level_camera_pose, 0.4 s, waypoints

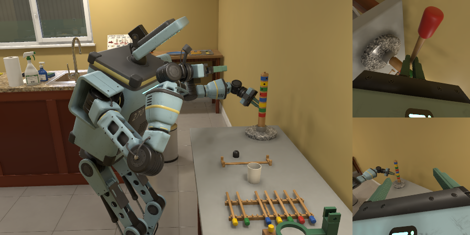R 134 246 1197, 81 7 59, 59 -19 -79, 110. L 486 599 1782, 60 41 -69, 50 -86 -8, 9. Base. Camera 732, -1 34 94, 100 3 0
R533561549581507559559481421110 L622650695560541431550414492009 B500500500

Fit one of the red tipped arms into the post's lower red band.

L620651694560542432550414491000
